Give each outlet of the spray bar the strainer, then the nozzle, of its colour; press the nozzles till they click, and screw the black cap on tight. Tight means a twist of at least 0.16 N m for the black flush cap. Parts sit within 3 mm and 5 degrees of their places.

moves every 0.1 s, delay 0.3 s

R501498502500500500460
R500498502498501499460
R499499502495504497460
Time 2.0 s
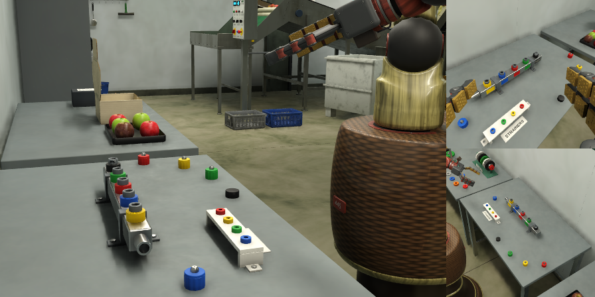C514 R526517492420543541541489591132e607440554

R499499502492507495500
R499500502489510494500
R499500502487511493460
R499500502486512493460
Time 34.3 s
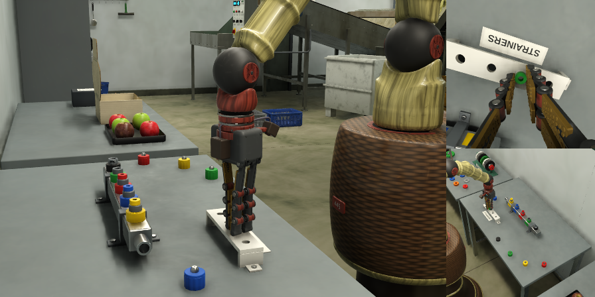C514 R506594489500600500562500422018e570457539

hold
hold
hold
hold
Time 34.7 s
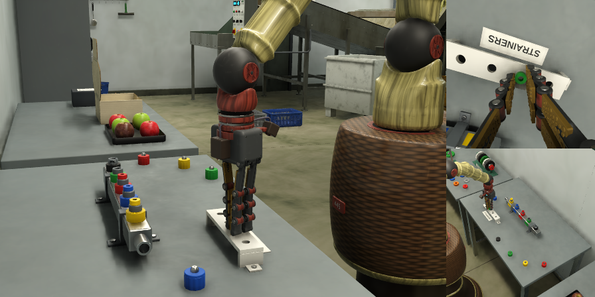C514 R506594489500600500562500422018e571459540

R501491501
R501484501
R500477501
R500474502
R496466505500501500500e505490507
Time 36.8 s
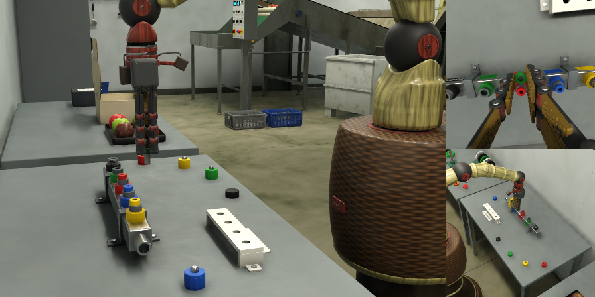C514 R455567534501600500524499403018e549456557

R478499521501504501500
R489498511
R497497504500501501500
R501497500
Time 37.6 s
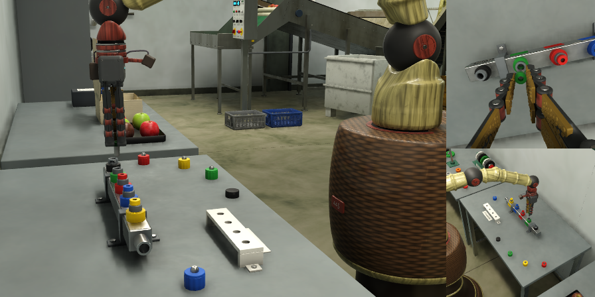C514 R440567547500600500514500401018e539461561

R501499500
hold
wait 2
R501506501
R500514501500500499500
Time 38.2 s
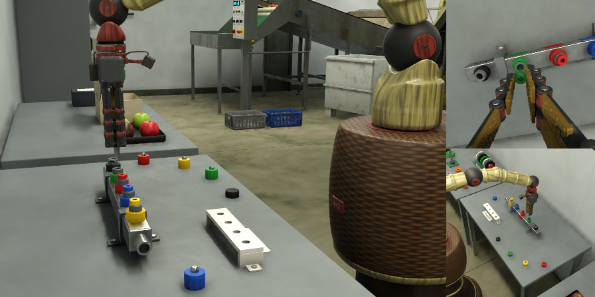C514 R440567547500600500514500401018e539461561

R500518501500500498500
R500515500
R501514501
R502513501
R502512501
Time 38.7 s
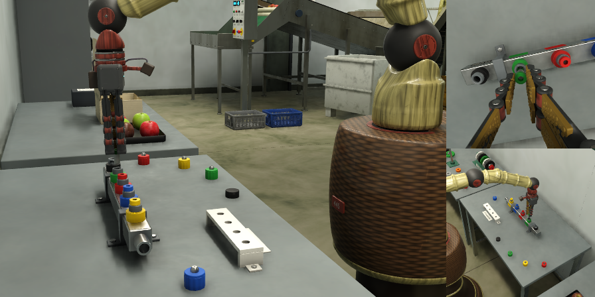C514 R440573547502600500514500401018e536465561

R501510500
R501506500
hold
hold
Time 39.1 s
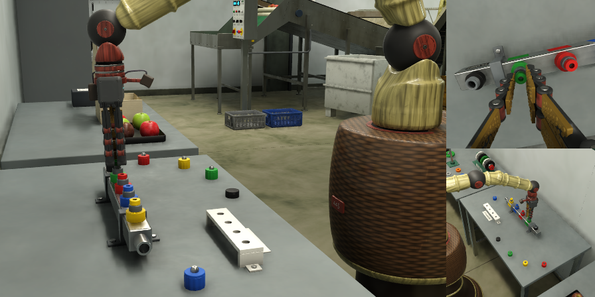C514 R440579547502600500514500401018e535467561

R501501500500500500514
hold
hold
hold
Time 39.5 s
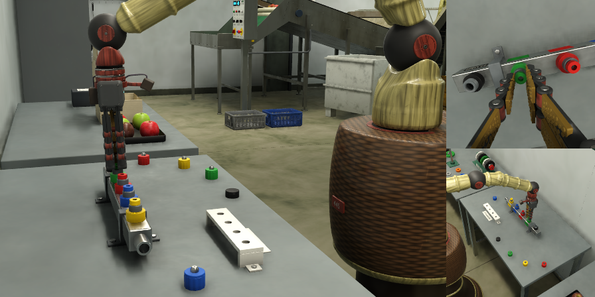C514 R440580547502600500514500401018e534468561

Re500510501
hold
hold
R501497501
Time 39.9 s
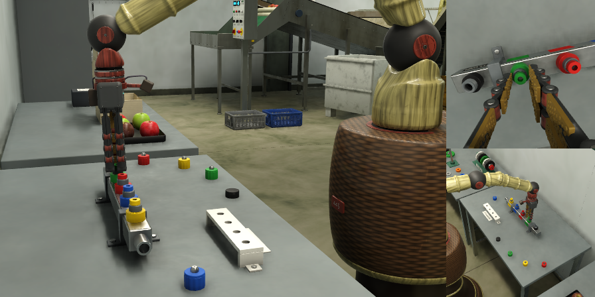C514 R440581547502600500514500401032e534468561

hold
hold
hold
hold
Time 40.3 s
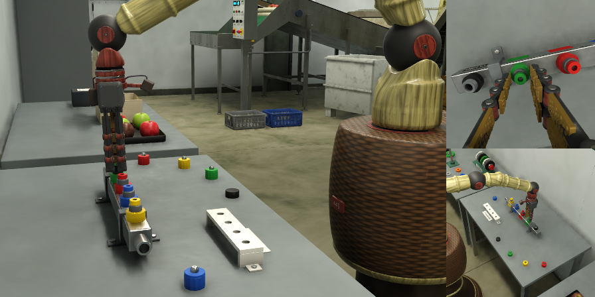C514 R440580547502600500514500401032e535469561

R502498501
hold
R502498501
hold
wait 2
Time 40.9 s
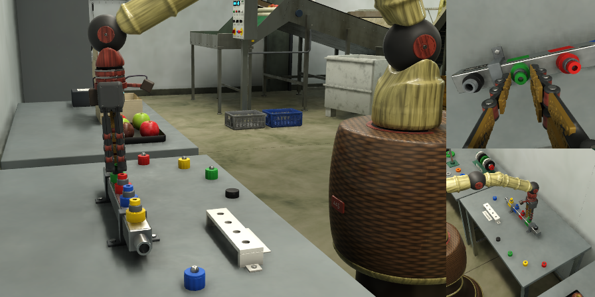C514 R440580547502600500514500401032e535468561

R501489505499501502520
R501481513499502504500
R502480530499505507500
R504488546499507509500
R503495556499509511500
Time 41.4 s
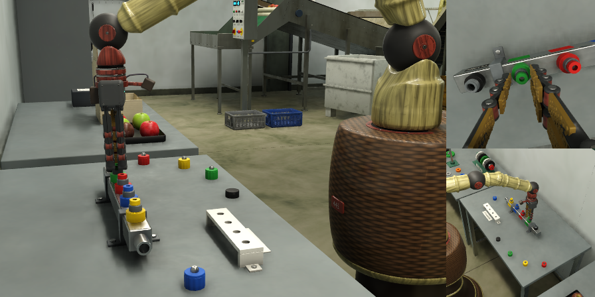C514 R440577549499600499513500401032e537466562

R502497558500509512500
R502499557501510512500
R502499556501510512500
R502499556502510512500
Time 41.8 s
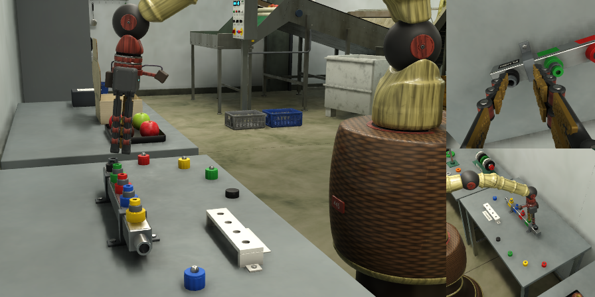C514 R441574570484599499502499400049e547459572

R503499556502509512500
R503498556502509512500
R503498556503510512500
R502500556503510512500
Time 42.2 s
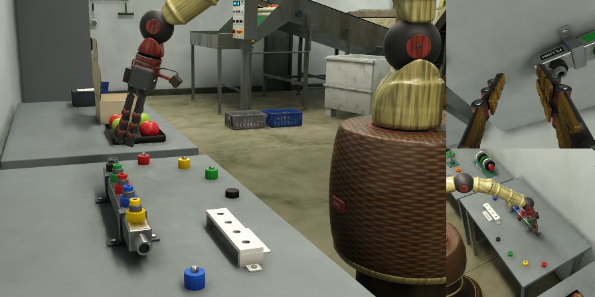C514 R441574591470595503489500401052e553457578

R502502555504509512500
R502506555504509511500
R502511553504509511500
R502520549504508512500
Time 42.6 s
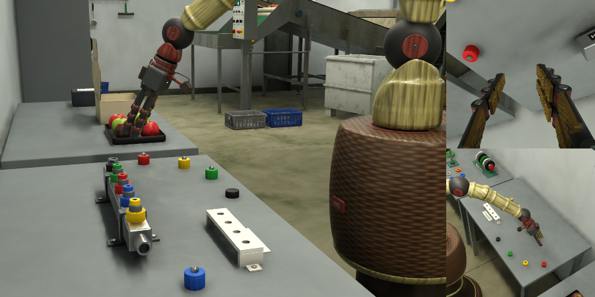C514 R442575617453588512475499403052e560457586

R503528541505507511500
R503529527504504509500
R501524512503502507500
R501514504
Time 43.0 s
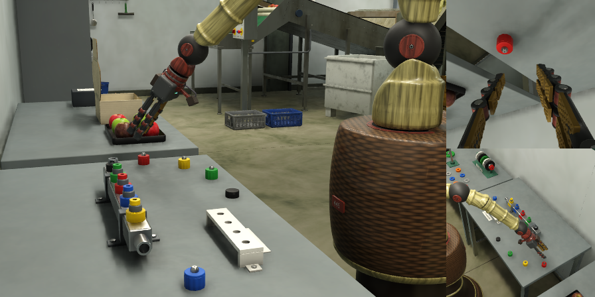C514 R443581636443580521465499406052e560461591

hold
hold
hold
R502509501
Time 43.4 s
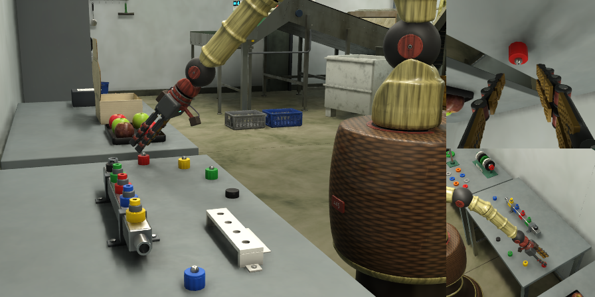C514 R443590641438575525462500407052e558468594

R501519502
R501524502
R501520502500500501500
R502512501
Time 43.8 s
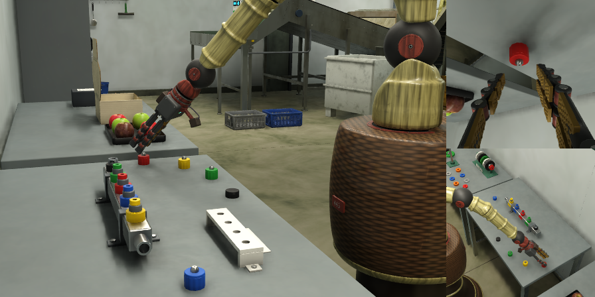C514 R443593641438575525462500407052e557469594

hold
hold
R502498500500500500470
hold
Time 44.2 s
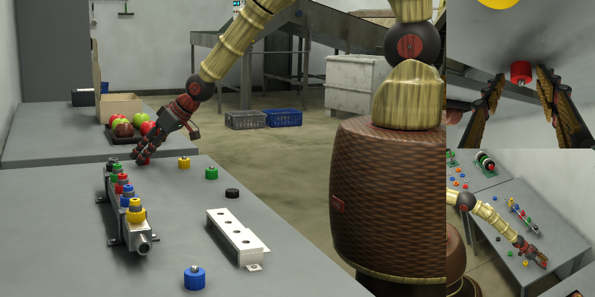C514 R442600642438574525462500408052e554474596

hold
hold
hold
hold
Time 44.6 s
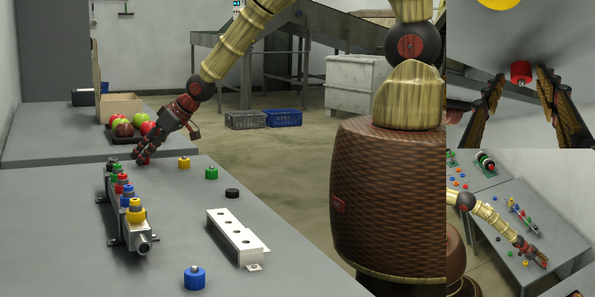C514 R442600642438574525462500408051e554474596

hold
hold
hold
hold
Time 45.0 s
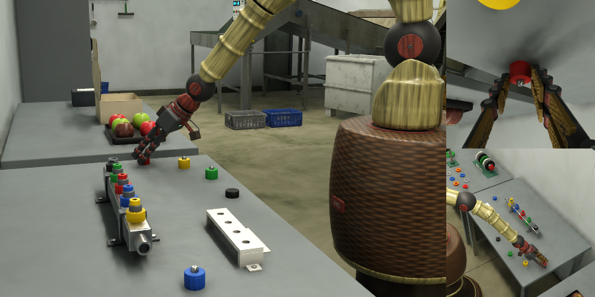C514 R443600642438574525462500408033e554474596

hold
hold
R501485500
R502472498
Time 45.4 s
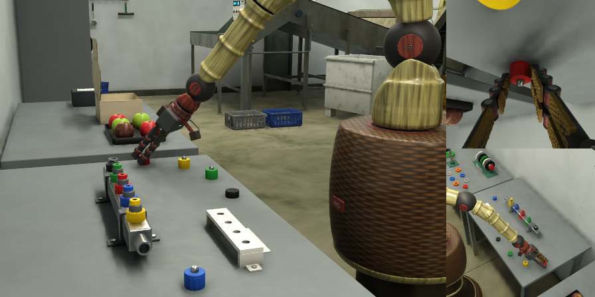C514 R442600642438574525462500408033e554474596

R502456493500499500500
R503450484500497500500
R502450473500495500500
R502458462500494500500
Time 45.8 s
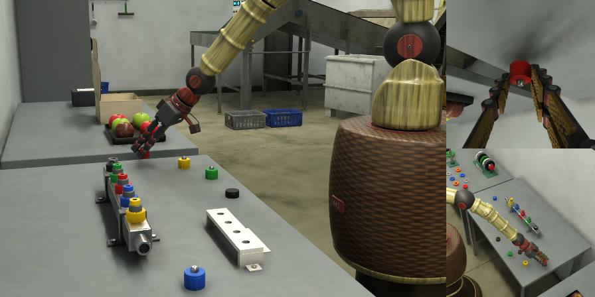C514 R443591641438574525462500407032e558468594

R502469453500493500500
R502479445500492500500
R503488441500491499500
R504494439500490500500
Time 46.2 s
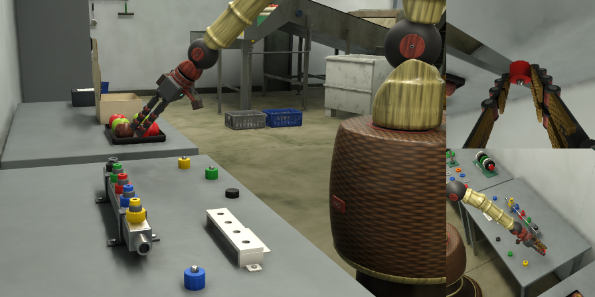C514 R444574627436574521469500405032e566457587

R503497439499490500500
R504499438499490500500
R503499438499489500500
R503499438500489500500
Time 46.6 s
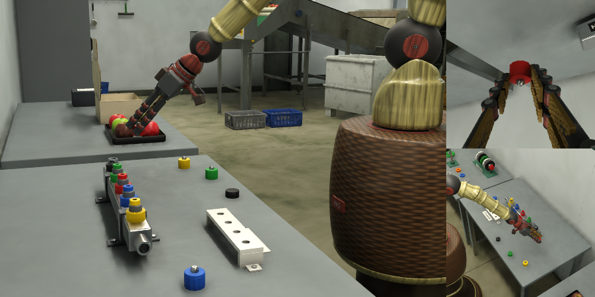C514 R445571606434574514480501402032e570454581

R503498438500489500500
R504498437500489500500
R504499437499489500500
R504499437499489500500
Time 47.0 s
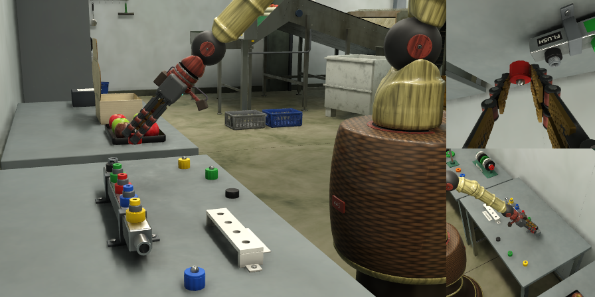C514 R446571580433574503496501400032e572452574

R504499437499489500500
R504499437500489500500
R504498438500489500500
R504498440499490500500
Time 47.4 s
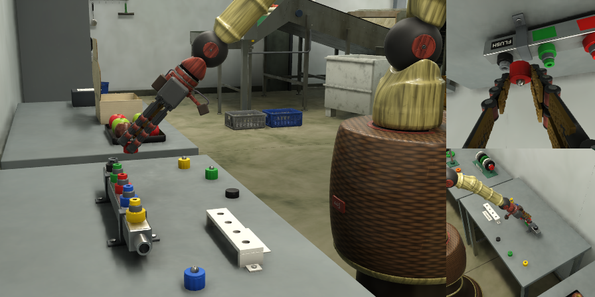C514 R447571555433574493511500401032e572451568

R504498450499492500500
R504499463499494500500
R503498479
Re474477490
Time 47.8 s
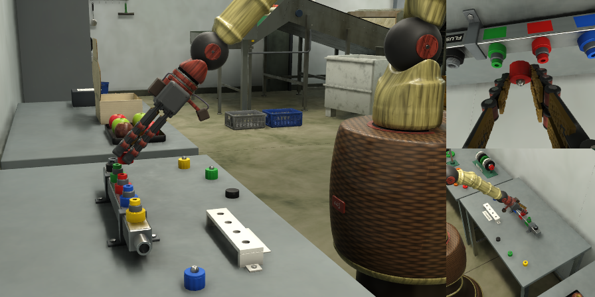C514 R448571533435574484524500403032e571451563

Re474476492
R500498500
Re473475492
Re473475492
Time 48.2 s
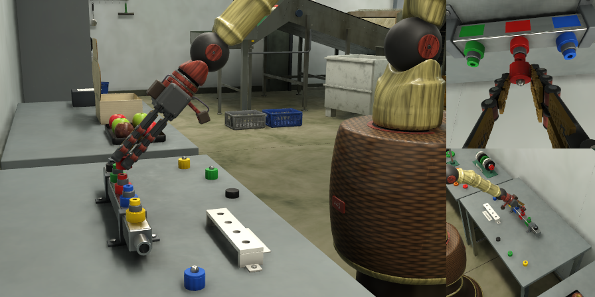C514 R449571528435574482526500404032e571452561

Re474475493
Re474475493
R501498502
R500498502
Re473475493
Re473476493
Re474475493
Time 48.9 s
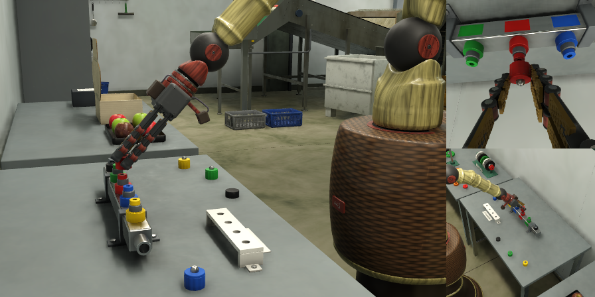C514 R448571527435574482526500404032e571452561

Re474475493
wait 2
R501505502
R501512502
R501515501
R501513501
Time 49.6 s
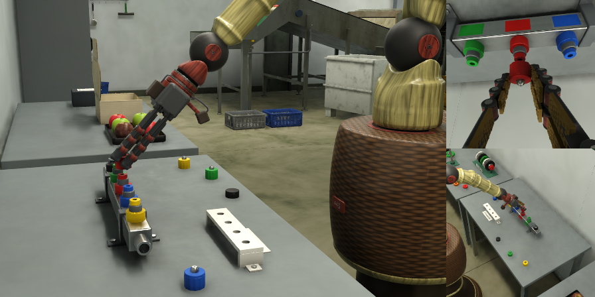C514 R448571527435574482526500404032e570452561

R501512501
R501513501
R502516503
R502519502
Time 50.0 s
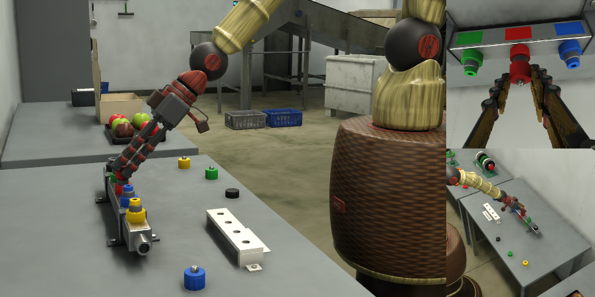C514 R448578527435574482526500403033e568456560

R502518503
hold
R503516503
R503513503501499498500
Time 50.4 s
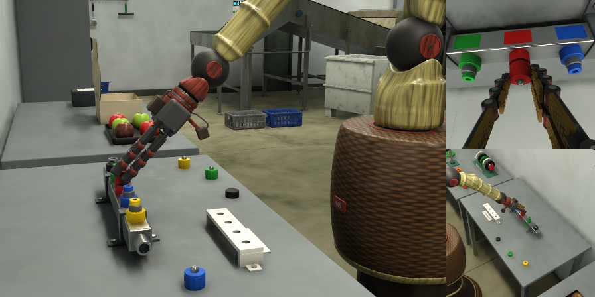C514 R448579527434573482526500403032e568459560

hold
hold
R502505503
R502498502
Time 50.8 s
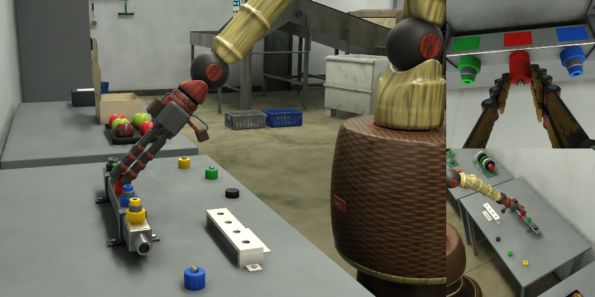C514 R448580527434573482526500403032e568460560

R502496502
Re489487497
Re487488497
Re487489497
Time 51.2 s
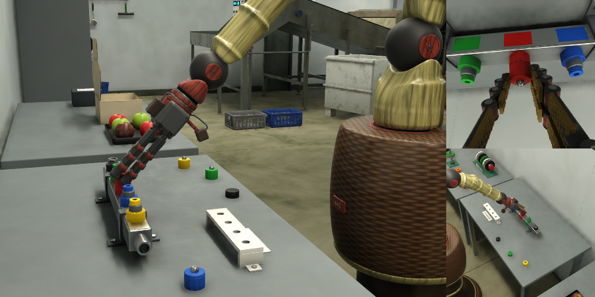C514 R447580527435574482526500404032e569459560

Re487489497
Re487489497
Re487489497
Re487489497
hold
hold
R502496502500500500520
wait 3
